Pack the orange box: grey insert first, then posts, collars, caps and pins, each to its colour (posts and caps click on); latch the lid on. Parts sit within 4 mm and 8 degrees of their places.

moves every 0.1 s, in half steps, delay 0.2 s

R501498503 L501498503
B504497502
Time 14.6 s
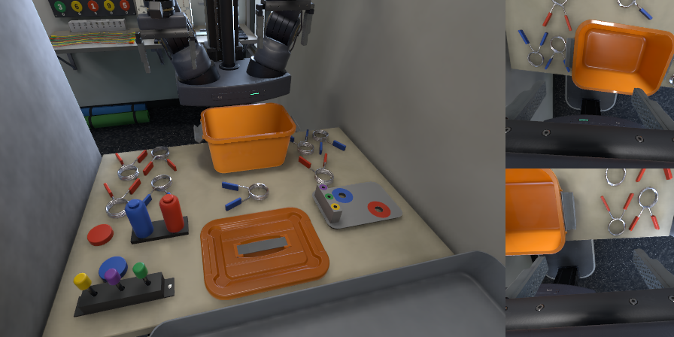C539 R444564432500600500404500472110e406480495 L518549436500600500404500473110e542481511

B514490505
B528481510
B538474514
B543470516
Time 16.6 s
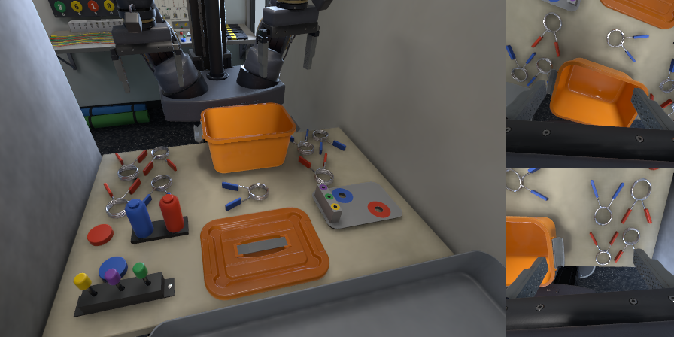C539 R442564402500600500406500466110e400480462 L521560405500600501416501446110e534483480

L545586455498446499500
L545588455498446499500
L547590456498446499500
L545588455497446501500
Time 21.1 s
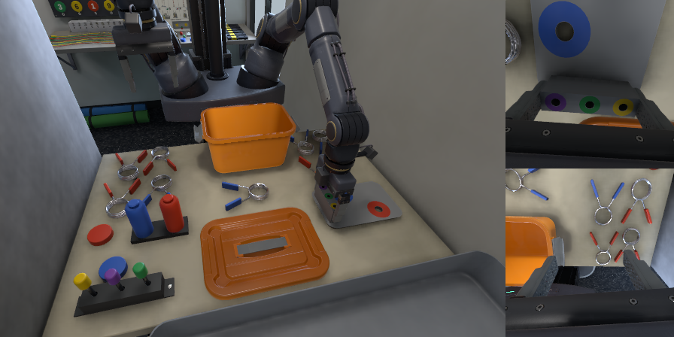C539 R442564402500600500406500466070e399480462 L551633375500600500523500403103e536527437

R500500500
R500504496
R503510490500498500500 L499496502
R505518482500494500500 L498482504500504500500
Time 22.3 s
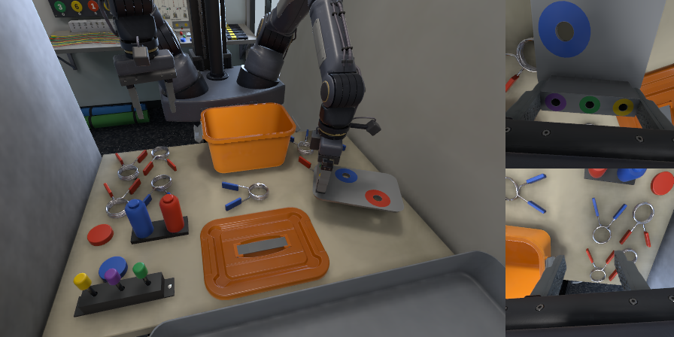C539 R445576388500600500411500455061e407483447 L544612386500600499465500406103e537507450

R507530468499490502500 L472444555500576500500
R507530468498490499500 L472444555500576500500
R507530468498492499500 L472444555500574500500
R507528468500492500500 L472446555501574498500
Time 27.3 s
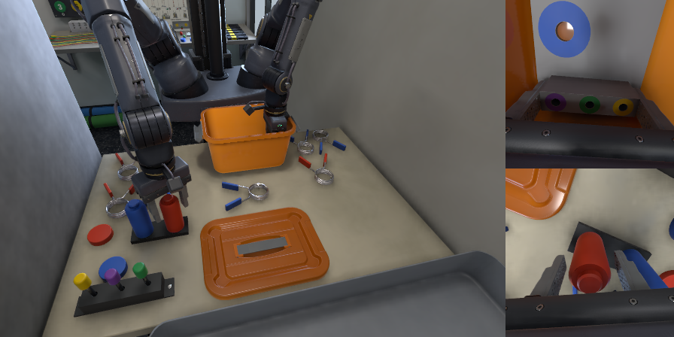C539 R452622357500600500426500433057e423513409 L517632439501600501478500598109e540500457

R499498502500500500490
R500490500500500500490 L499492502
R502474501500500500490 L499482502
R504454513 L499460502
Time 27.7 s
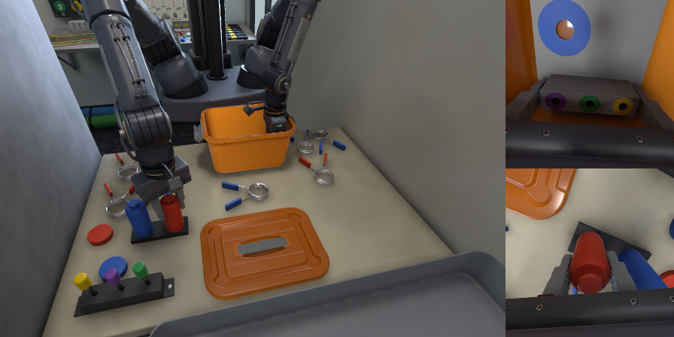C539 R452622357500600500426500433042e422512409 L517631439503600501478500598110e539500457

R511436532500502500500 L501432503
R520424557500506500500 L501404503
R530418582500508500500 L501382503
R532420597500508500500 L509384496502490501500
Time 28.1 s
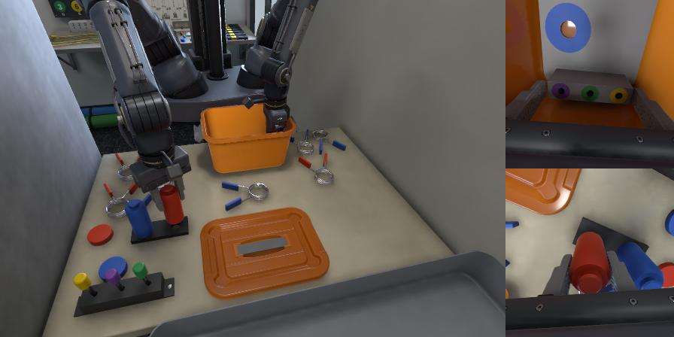C539 R454612361500600500425500433042e421503416 L517621439503600501478500598110e545492469

R534420602500508500500 L522398482502472501500
R534420602502510501500 L540430464500450500500
R534420602502510501500 L556468452499432502500
R536430606503510499500 L565494446499424502500
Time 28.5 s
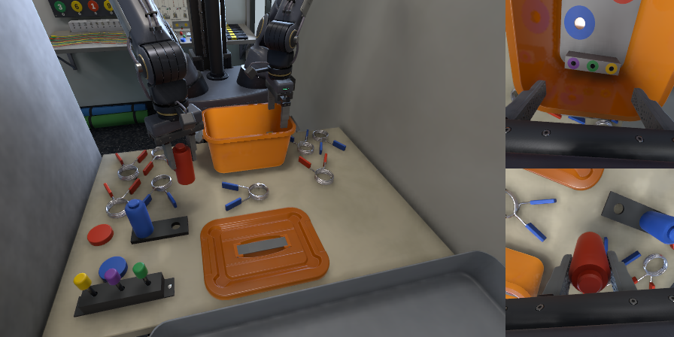C539 R461595381500600499422500438042e420489432 L520598436503600501465500594110e549485485

R539444614503510499500 L571500444500420500500
R541466619502510501500 L568500445500420500500
R542486622500510500500 L566500444498420499500
R542518617500510500500 L569504443498420499500
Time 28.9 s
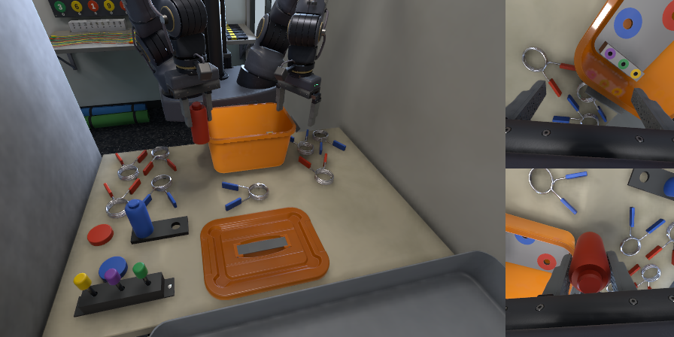C539 R468582404500600500417500444042e416481447 L534596425501600502421499561110e550488481

R534554602502510501500 L565510446498424499500
R528586586502508501500 L558536451498432499500
R523604570501506498500 L543576463498448499500
R519608556501504498500 L530602475498464499500
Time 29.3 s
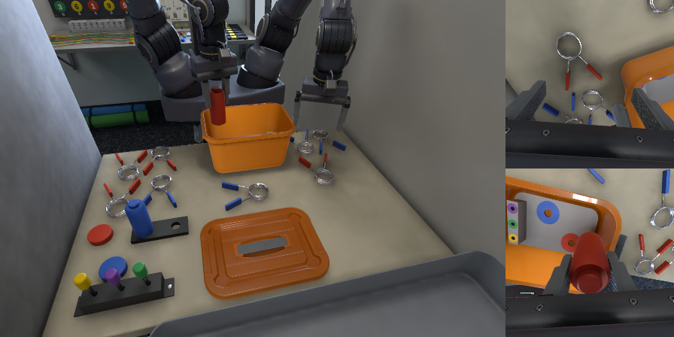C539 R476589427499600500413499450042e423480449 L548598413500600502400500508110e551493473

R515598546500504500500 L520600483498476499500
R511578537500504500500 L514580489498482499500
R505552525 L510552494498488499500
R502526514 L504528497498494499500
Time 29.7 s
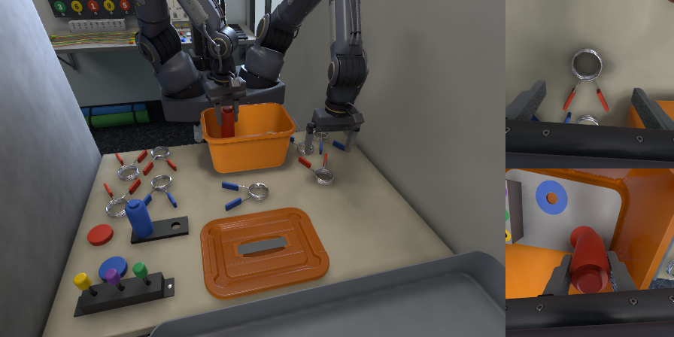C539 R480611438499600500412499453042e442485443 L555618407500600501402500483110e553503460

R500508504
hold
hold
hold
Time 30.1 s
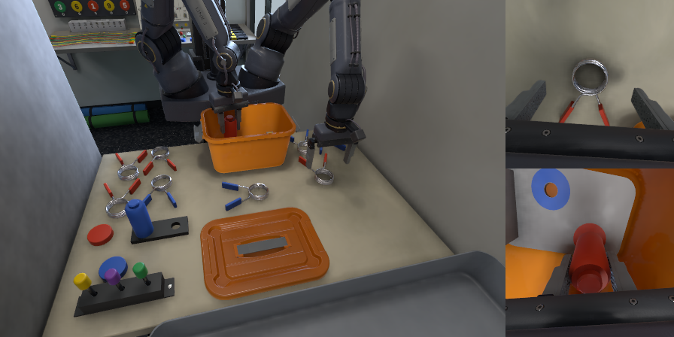C539 R481616440500600500411500454042e447487443 L556624406500600501402500478110e553506458

hold
hold
L497500501
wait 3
R498508504498500499500
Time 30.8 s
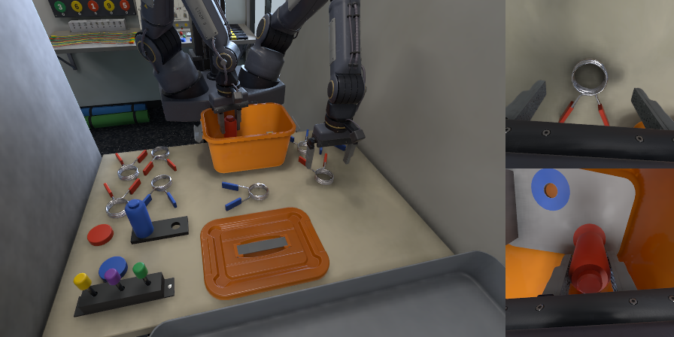C539 R481616440500600500411500454042e447487443 L556624406500600501402500479110e553506458

R499518506
R500520504
R499516502
R497516501
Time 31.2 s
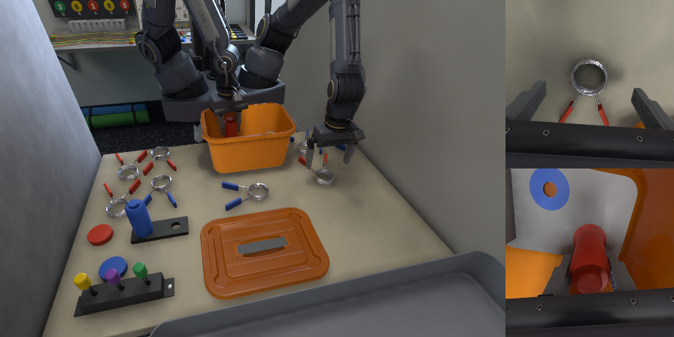C539 R481619440500600500411500454042e450488443 L556624406500600501402500479110e553506458

R499518502
R499516502
R499514502
R500520500
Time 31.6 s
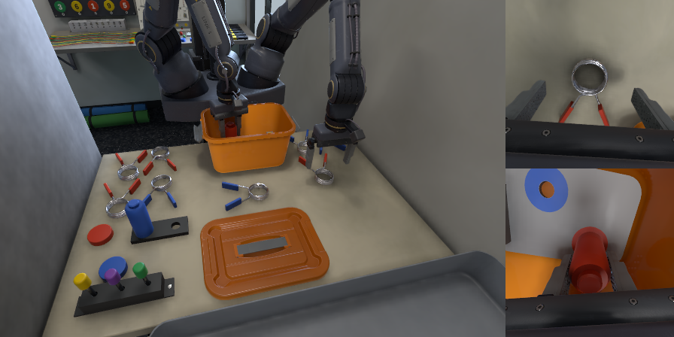C539 R481622440500600500411500454042e454490442 L556624406500600500402500479110e553506458

R500524500
hold
hold
R497514501
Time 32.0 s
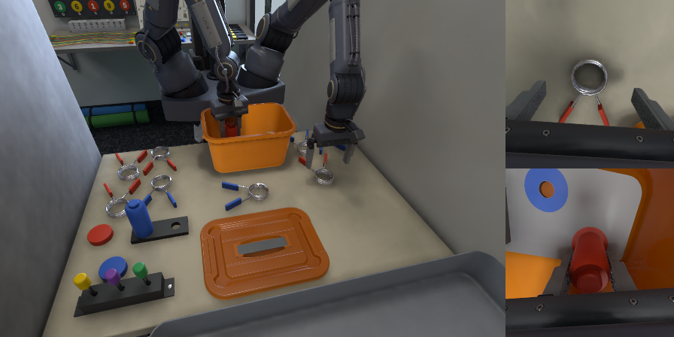C539 R481622440500600500411500454042e454490442 L556624407500600500402500479110e553506458

R497506501
R496502498
R497500496
R497500496
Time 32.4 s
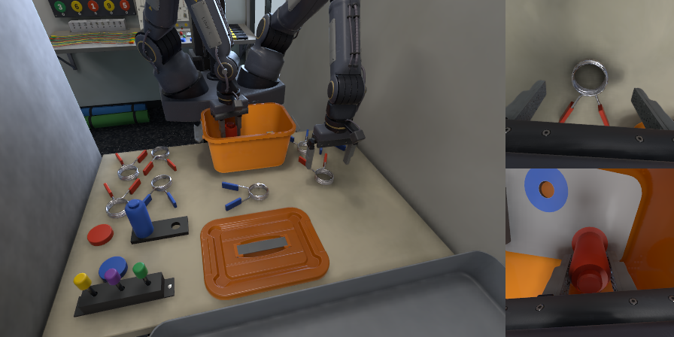C539 R481622440500600500411500454042e453490442 L556624406500600501402500479110e553506458

hold
hold
R498500499500500500517
hold
hold
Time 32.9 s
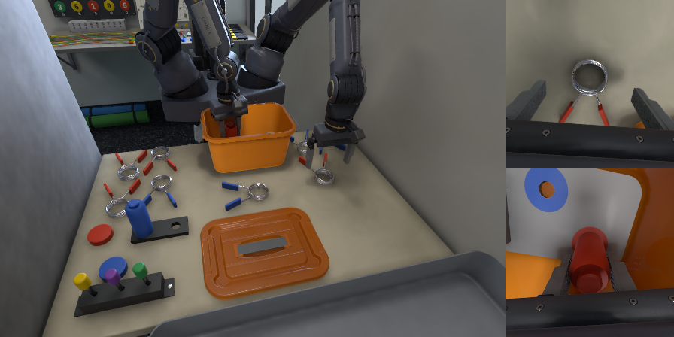C539 R481622440500600500411500453042e453490441 L556624406500600501402500479110e553506458

hold
hold
hold
R498496504
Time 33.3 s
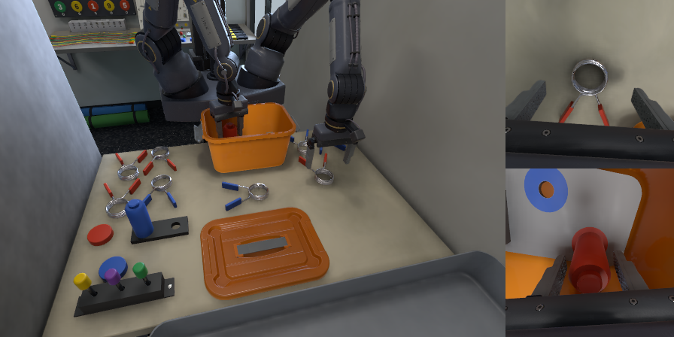C539 R481622440500600500411500454059e453490441 L556624406500600501402500479110e553506458

R498488504
R499472502e470488501
R500446500e443476507
R497422496e418466517
R488402483e396464524
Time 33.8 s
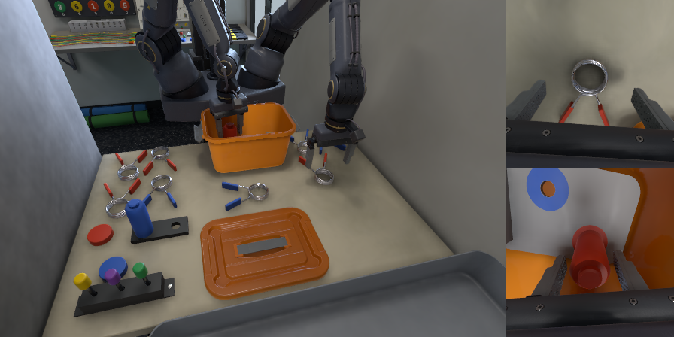C539 R481618440500600500411500454059e447487442 L556624406500600501402500479110e553506458

R476400463e392472524
R458430432
R446464403
R440490392
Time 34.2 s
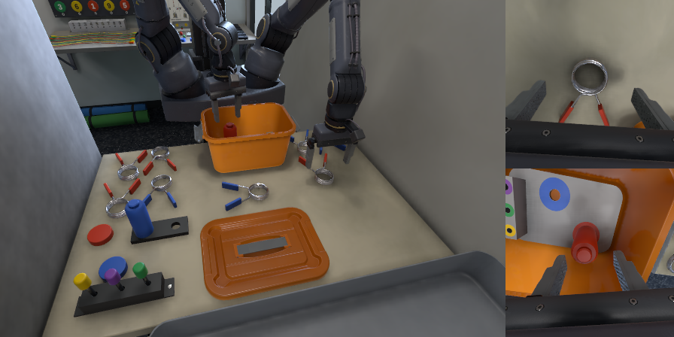C539 R478599434501600500412500453059e425481447 L556624406500600501402500479110e553506458

R438498388
R435500389 L499498502
R437502390
R437506390
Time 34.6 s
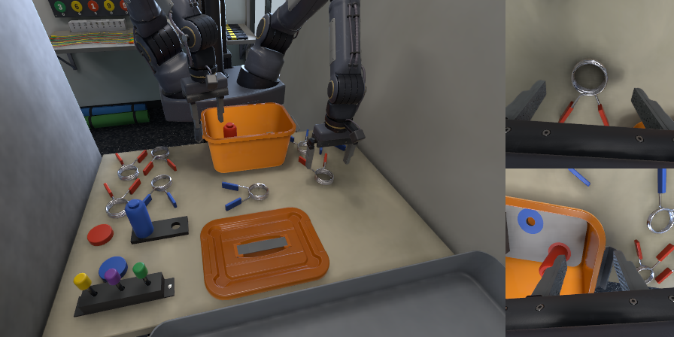C539 R465596411500600501411501454059e418484442 L556624406500600501402500479110e553506458

R440512392
R439516391
R438518388
R440518393
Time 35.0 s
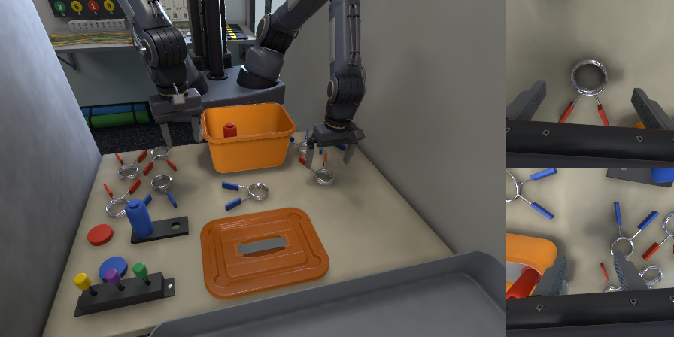C539 R452598387500600501411500454059e415489432 L556624406500600500402500479110e553506458

R440518392
R446520403
R454518418
R468514444
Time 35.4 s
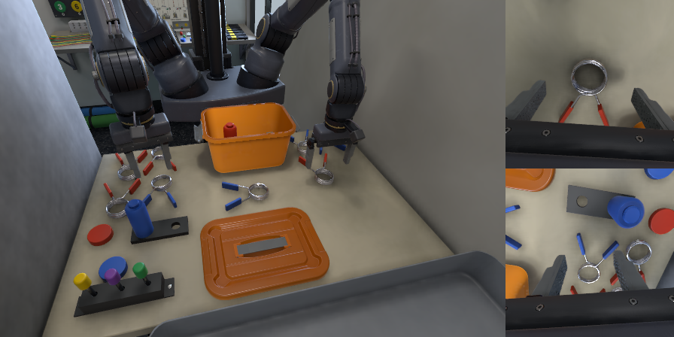C539 R440602364500600501411500454059e413499421 L555624406500600500402500479110e553506458

R481510466
R494504486
hold
hold
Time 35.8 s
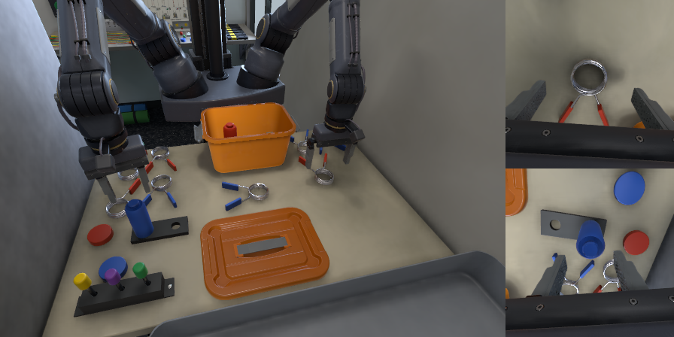C539 R433605353500600501411500453059e413505416 L555624406500600501402500479110e553506458

hold
R501526503
R504552502
R502568501500502500500
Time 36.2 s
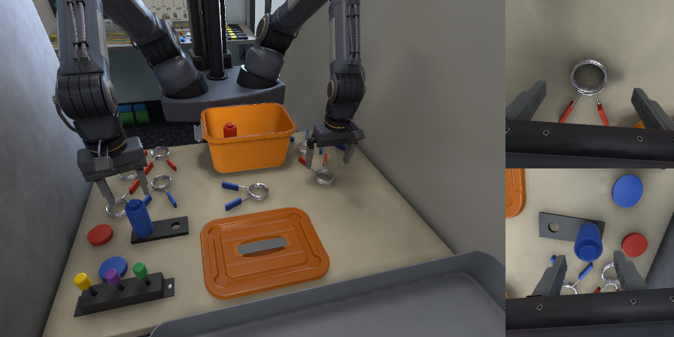C539 R434607353500600500411500454059e413506415 L555623406500600501402500479110e553506458

R501566503
R498550504
R499530502
R499512502
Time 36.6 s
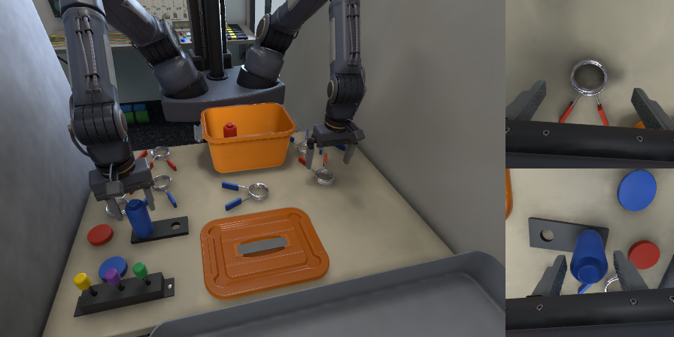C539 R434621353500600500411500454059e414512410 L555624406500600501402500479110e553506458

R501502503
hold
hold
R499498502500500500460 L499498502500500500464
R499498502500500500460
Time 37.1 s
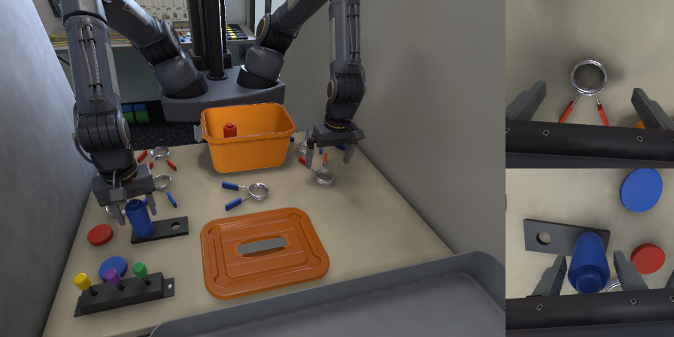C539 R434622353500600500411500454059e414513409 L555624406500600501402500479110e553506458

R499498502498500499460
R501498503498500499460
R501498503500500500490
R501498503500500500490
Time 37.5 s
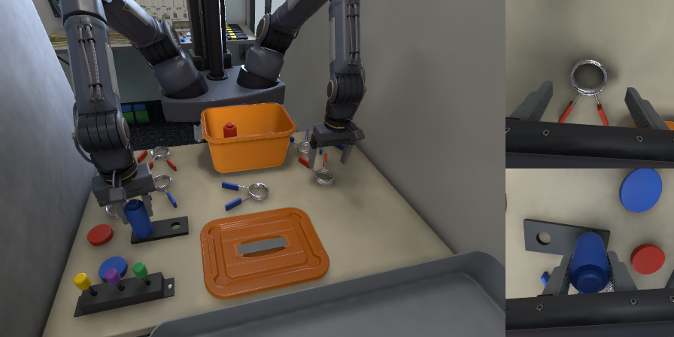C539 R434622353500600499411500454043e414513410 L555623406500600501402500479078e553506458

R500498500500500500490
hold
R499490502
R501474503
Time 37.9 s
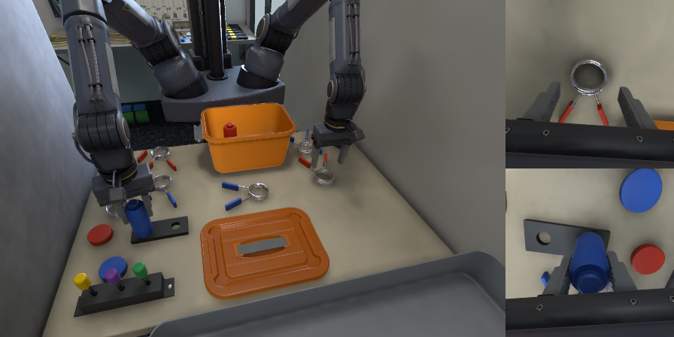C539 R434622352500600500411500454043e414513409 L555623406500600501402500479074e553506458

R510456512
R525440530
R547430553
R567430572
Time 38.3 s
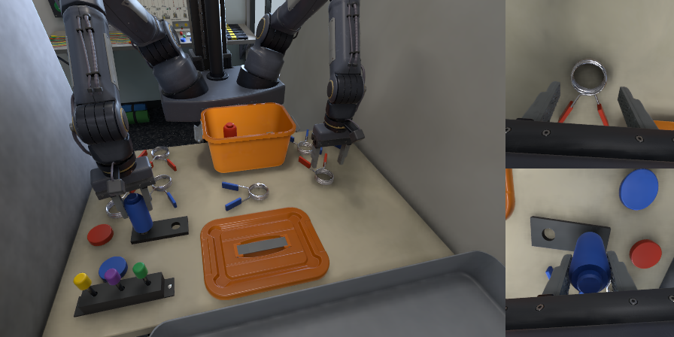C539 R436614355500600500411500454043e414507414 L555623406500600501402500479074e553506458

R577432583
R581432588
R579432587
R579432587
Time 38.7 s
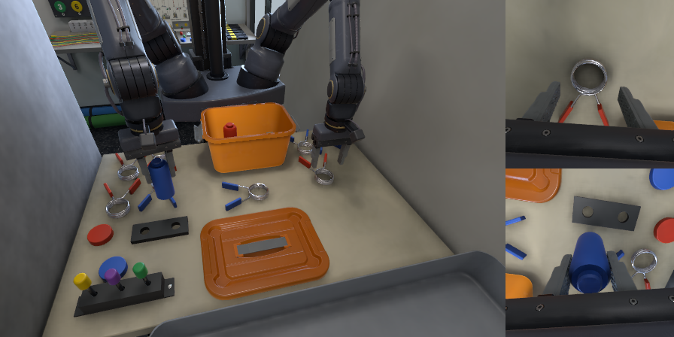C539 R451600371500600499411500454043e419494426 L555623406500600501402500479074e553506458

R580432590
R579436587
R584446592
R588462596
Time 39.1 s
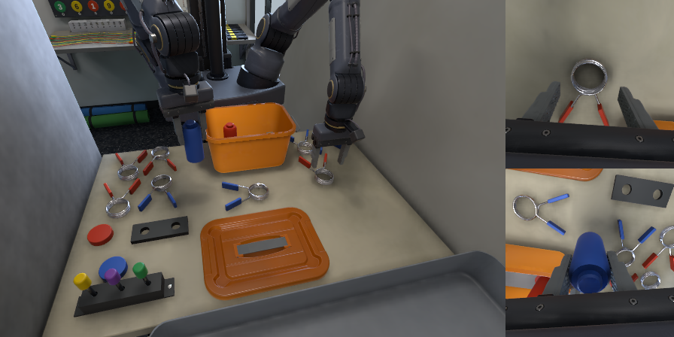C539 R468586389500600499411500454043e421486437 L555623406500600501402500479074e553506458

R591478600
R592492602
R586512595e550502503
R579538587
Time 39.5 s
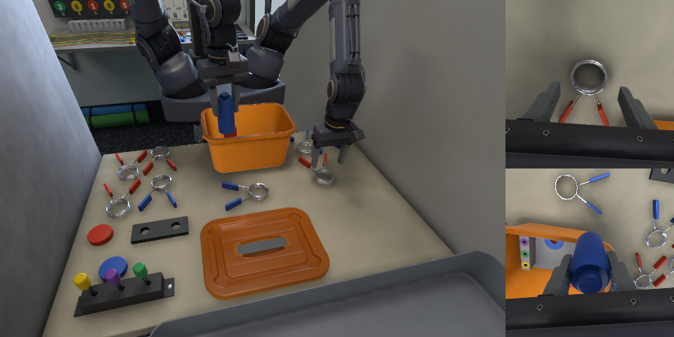C539 R487581410500600499411500454043e428483444 L555623406500600501402500479074e553506458

R561572566
R537604543
R518618522
R511612514
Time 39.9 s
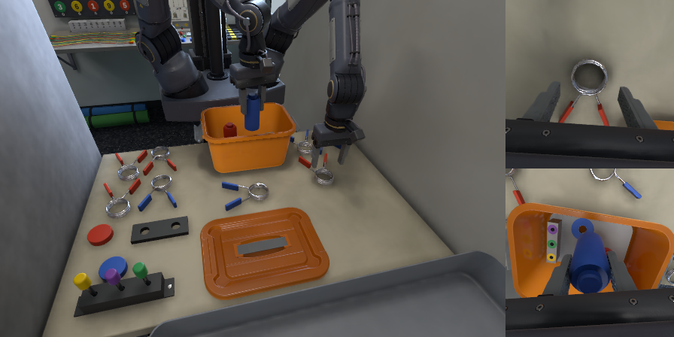C539 R501595424500600500411500454043e443487441 L556623406500600501402500479074e553506458

R506588510
R504556506 L499498502
R501528503
R497510501
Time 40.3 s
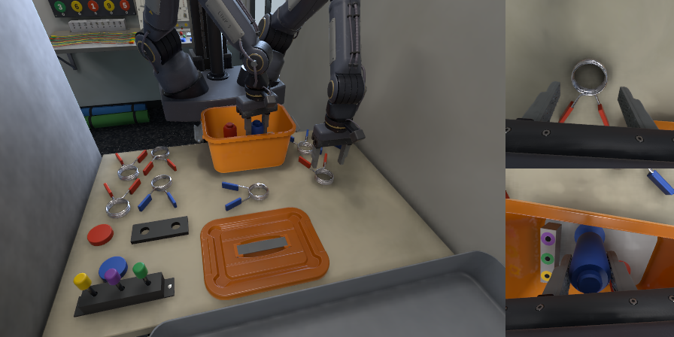C539 R503615427500600500411500454043e455494437 L556624406500600501402500479074e553506458

hold
hold
hold
hold
R499508502 L499518502
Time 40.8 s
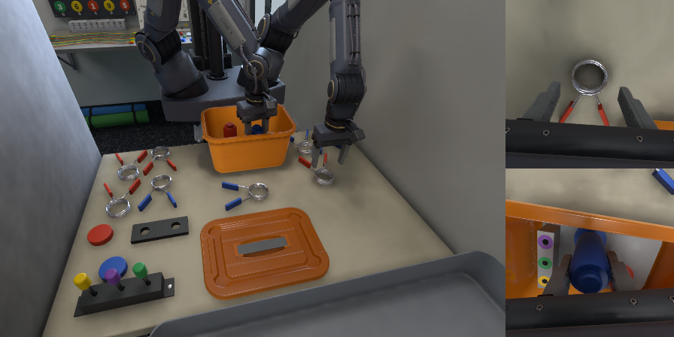C539 R503616427500600500411500454043e456495436 L556623406500600501402500479074e553506458

R497518501 L499536502
R497522501 L499548502
R497518501 L497546501
R498516504 L497536501
